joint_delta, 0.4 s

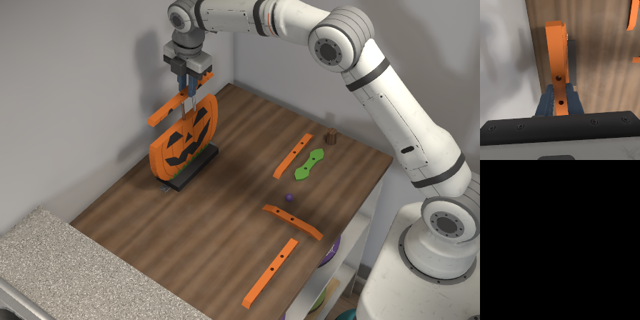R joints 7 43 65 0 67 -90, 738 -79 264, 9 -1 -100, -99 11 -9, 19. Torso joints 506. Base. Camera 106 820 1168, 32 -60 -73, -88 -48 0

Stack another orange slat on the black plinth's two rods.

R500502519500478500490 B500500500
